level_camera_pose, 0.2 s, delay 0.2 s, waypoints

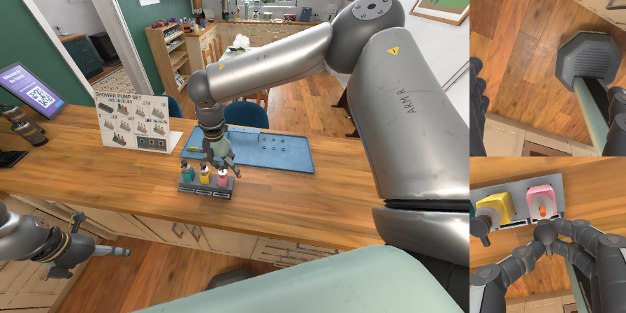R -54 462 363, 5 100 -1, 97 -6 -25, 4, tips 0 -12 144, 23 14 146, 0 10 145, -23 78 145. L -403 550 82, 0 100 0, 98 0 22, 126, tips 0 76 145, 23 -74 147, 0 -74 147, -23 -74 147. Base. Camera 1589, 0 75 67, 100 0 0
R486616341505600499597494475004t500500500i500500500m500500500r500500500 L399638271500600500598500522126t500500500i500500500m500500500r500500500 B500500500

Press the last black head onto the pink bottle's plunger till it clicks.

R487619343506600498597494476000t500523488i500477490m500482491
